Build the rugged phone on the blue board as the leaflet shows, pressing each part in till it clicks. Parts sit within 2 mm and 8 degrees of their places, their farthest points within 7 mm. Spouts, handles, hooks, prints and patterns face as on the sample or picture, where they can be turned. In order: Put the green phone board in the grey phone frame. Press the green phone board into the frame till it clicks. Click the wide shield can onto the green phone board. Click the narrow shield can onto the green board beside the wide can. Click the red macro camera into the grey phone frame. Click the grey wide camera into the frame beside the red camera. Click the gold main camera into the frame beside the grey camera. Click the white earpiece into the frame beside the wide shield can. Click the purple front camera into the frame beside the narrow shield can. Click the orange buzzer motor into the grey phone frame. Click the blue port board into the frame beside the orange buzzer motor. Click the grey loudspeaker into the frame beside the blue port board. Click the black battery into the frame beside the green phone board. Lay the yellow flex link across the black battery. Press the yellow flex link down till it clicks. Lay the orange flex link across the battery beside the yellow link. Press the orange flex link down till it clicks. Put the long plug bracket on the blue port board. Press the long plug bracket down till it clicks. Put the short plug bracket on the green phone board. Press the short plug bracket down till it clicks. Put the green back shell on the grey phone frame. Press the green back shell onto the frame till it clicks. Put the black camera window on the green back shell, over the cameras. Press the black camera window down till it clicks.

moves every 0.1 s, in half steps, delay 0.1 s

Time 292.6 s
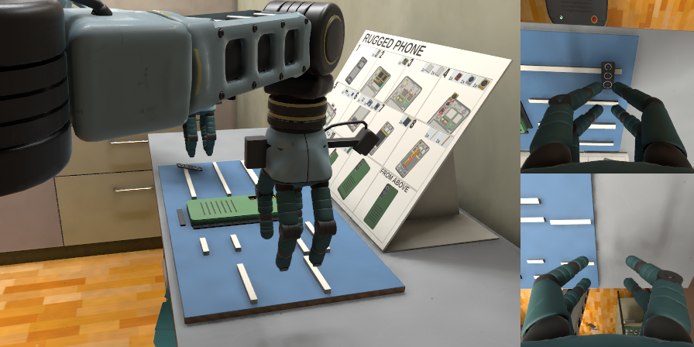C522 R505568369500600500524500403049t518467631i519533631m481533632r481467631e459513307 L466581491500600501472499596012t519514631i519486631m481486631r481514631e405531538

hold
L498498499
hold
R497498501
L498498499
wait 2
R497500501 L497508501500502500500
L497520501500504500500
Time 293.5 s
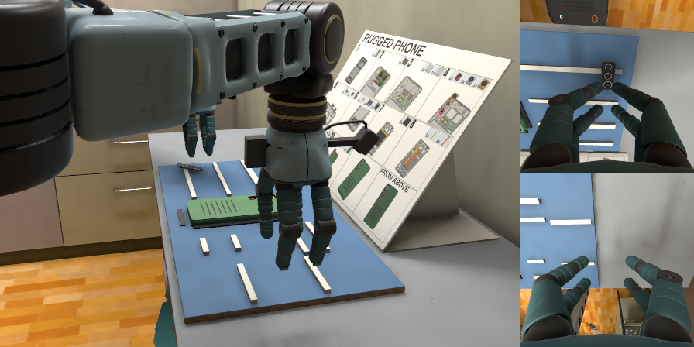C522 R505568369500600500524500403049t518467631i519533631m481533632r481467631e459513308 L466581491500600501472499596012t519514631i519486631m481486631r481514631e405531538

L496530501
L496532501
L498528499
L498522499
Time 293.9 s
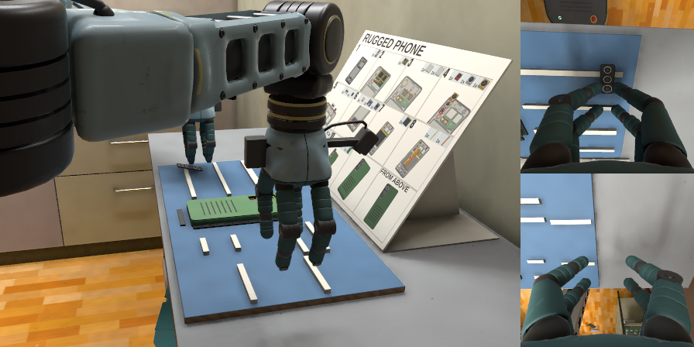C522 R505568369500600500524500403049t518467631i519533631m481533632r481467631e459513308 L465586491500600501474499596012t519514631i519486631m481486631r481514631e404532538

L498514499
L498508499
hold
hold
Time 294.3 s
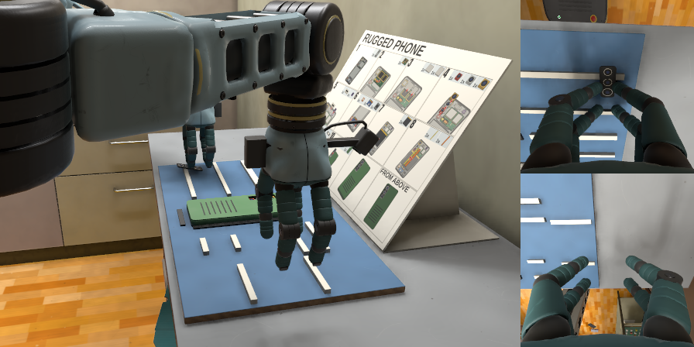C522 R505568369500600500524500403049t518467631i519533631m481533632r481467631e459513308 L465588491500600501474499596012t519514631i519486631m481486631r481514631e404533537

hold
Lt500495500i500505500m500505500r500495500
L497500501
Lt500495500i500505500m500505500r500495500
Lt500495500i500505500m500505500r500495500
